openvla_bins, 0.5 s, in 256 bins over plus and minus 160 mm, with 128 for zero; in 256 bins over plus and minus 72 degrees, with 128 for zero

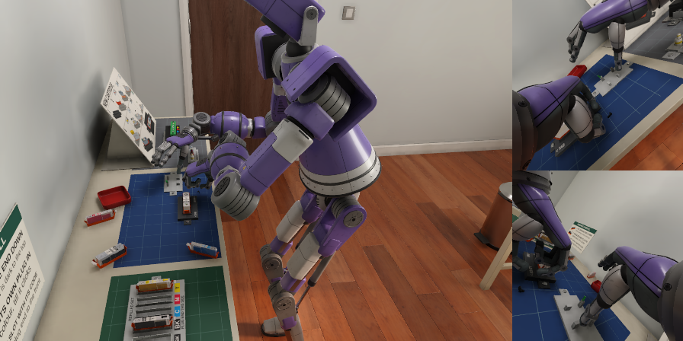R -299 -11 1329, -35 93 -8, -36 -21 -91, 96, tips 15 -12 123, 21 106 124, 4 106 125, -13 107 122. L -200 64 1306, -11 84 53, 99 11 2, 4, tips 18 -33 106, 18 -61 108, 6 -43 74, -10 -40 66. Base. Camera 773, 4 -85 -52

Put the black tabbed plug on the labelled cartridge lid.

128 128 128 128 128 128 255 128 128 128 128 128 128 128 128 128 128 128 128 128 128 128 128 125 126 11 128 128 128 128 128 128 128 128 128 128 128 128 128 128 128
